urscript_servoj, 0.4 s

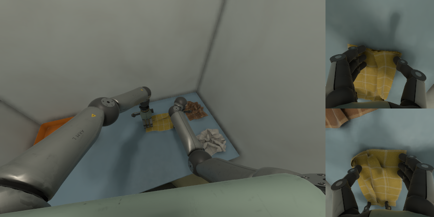R joints 22 -9 -7 69 46 -81 140, 608 -164 826, 15 2 -99, -99 -7 -15, 88, tips 0 -53 145, 23 52 147, 0 52 146, -23 52 147. L joints 73 -8 -125 30 -58 18 -34, 620 49 821, -2 -1 -100, 99 13 -2, 64, tips 0 42 145, 23 -40 147, 0 -40 147, -23 -40 147. Torso joints 870. Base. Head -7 52. Camera 131 -9 1590, 61 -7 -79, -12 -99 0
servoj([0.3906, -0.1634, -0.1241, 1.2071, 0.7958, -1.4201, 2.4419]) # right
rq_move(77) # right
set_thumb([0.000, -0.053, 0.145]) # right
set_index([0.023, 0.052, 0.147]) # right
set_middle([0.000, 0.052, 0.146]) # right
set_ring([-0.023, 0.052, 0.147]) # right
servoj([1.2654, -0.1396, -2.1816, 0.5192, -1.0071, 0.3164, -0.6019]) # left
rq_move(125) # left
set_thumb([0.000, 0.042, 0.145]) # left
set_index([0.023, -0.040, 0.147]) # left
set_middle([0.000, -0.040, 0.147]) # left
set_ring([-0.023, -0.040, 0.147]) # left
set_torso([0.870])
set_base([0.000, 0.000, 0.0000])
set_head([-0.1195, 0.9019])

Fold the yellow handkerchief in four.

servoj([0.3592, -0.1684, -0.1173, 1.2543, 0.8025, -1.4050, 2.4369]) # right
rq_move(91) # right
set_thumb([0.000, -0.050, 0.145]) # right
set_index([0.023, 0.049, 0.147]) # right
set_middle([0.000, 0.047, 0.147]) # right
set_ring([-0.023, 0.049, 0.147]) # right
servoj([1.2665, -0.1375, -2.1790, 0.5242, -1.0074, 0.3127, -0.6008]) # left
set_thumb([0.000, 0.042, 0.146]) # left
set_base([0.000, 0.000, 0.0001])
set_head([-0.1166, 0.9013])
